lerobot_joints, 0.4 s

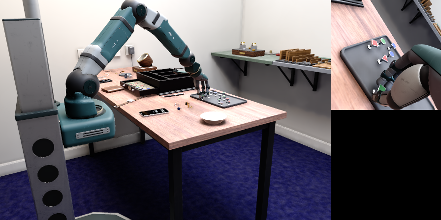R joints -17 38 94 7 -8, 677 197 28, 8 -7 -99, 92 39 4, 11, tips 15 31 125, 21 58 126, 4 58 125. Torso joints 469. Base. Camera -80 -1011 419, 39 87 -31, 91 -42 -3
{"j1.pos": -16.8, "j2.pos": 38.4, "j3.pos": 94.5, "j4.pos": 7.3, "j5.pos": -8.1, "grip.pos": 12, "thumb_x.pos": 15.3, "thumb_y.pos": 31.4, "thumb_z.pos": 125.0, "index_x.pos": 21.1, "index_y.pos": 57.5, "index_z.pos": 125.8, "middle_x.pos": 4.2, "middle_y.pos": 58.4, "middle_z.pos": 125.4, "t1.pos": 469.0, "forward.pos": 0.0, "left.pos": 0.0, "turn_left.pos": 0.0}

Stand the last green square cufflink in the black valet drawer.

{"j1.pos": -17.7, "j2.pos": 33.4, "j3.pos": 95.5, "j4.pos": 10.9, "j5.pos": -7.7, "grip.pos": 0, "thumb_x.pos": 15.3, "thumb_y.pos": 41.5, "thumb_z.pos": 122.0, "index_x.pos": 21.1, "index_y.pos": 52.5, "index_z.pos": 123.8, "middle_x.pos": 4.3, "middle_y.pos": 57.2, "middle_z.pos": 124.7, "t1.pos": 469.0, "forward.pos": 0.0, "left.pos": 0.0, "turn_left.pos": 0.0}
